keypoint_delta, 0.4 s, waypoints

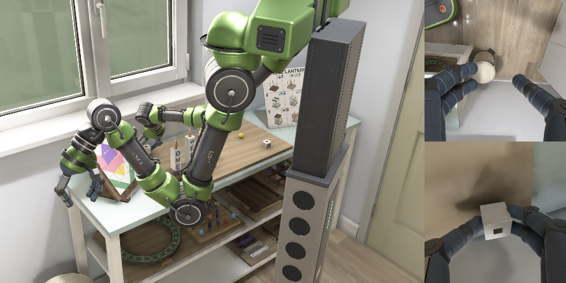R -259 1022 1723, -35 91 24, -85 -20 -49, 26, tips 0 -22 144, 12 22 146, -12 21 146. L -320 715 945, -7 100 -1, -77 -6 -64, 43, tips 0 30 146, 12 -30 146, -12 -29 146. Base. Camera 1075, 2 49 87, 100 -3 0

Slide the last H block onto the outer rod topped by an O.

R522419485488502469527513467t500517494i500486496m500483495 L501500500495499498502500503t500500500i500500500m500501500 B500500500
